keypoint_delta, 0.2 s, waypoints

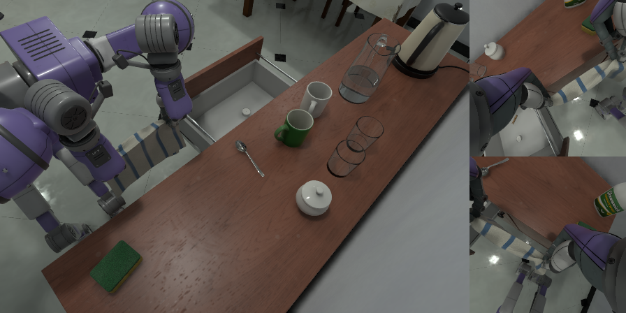R -246 569 323, -38 82 43, 59 57 -57, 0, tips 15 36 125, 17 50 125, 6 45 63, -10 43 55. L -130 562 453, -33 90 29, -61 -44 66, 0, tips 16 -48 124, 16 -64 125, 6 -45 63, -10 -44 56. Camera 1545, 7 85 52, 100 -8 0

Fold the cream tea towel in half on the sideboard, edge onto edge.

R497561503513514487515510486t501513496i503485494m500500500r500500500 L503566497502502499502501499t501490496i502511497m500500500r500500500
